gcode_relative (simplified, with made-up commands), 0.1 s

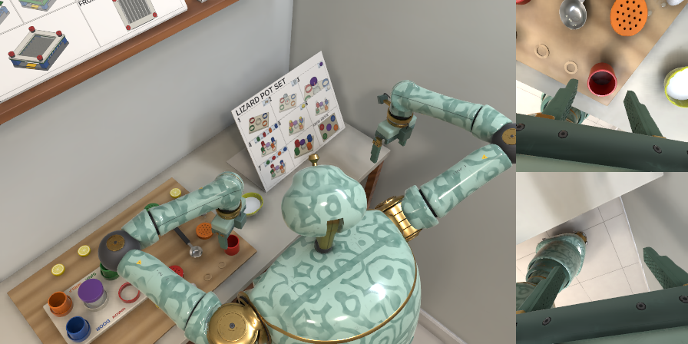R 305 -458 185, -1 1 -100, 0 -100 -1, 110. L 384 60 88, 1 0 -100, 48 -88 0, 65. Base. Camera -231 405 1199, 52 -37 -77, -58 -81 0

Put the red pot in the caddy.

T2 G91 G1 X0.1 Y-0.3 Z-8.6 A-0.2 B0.1 C-0.2 S65.3
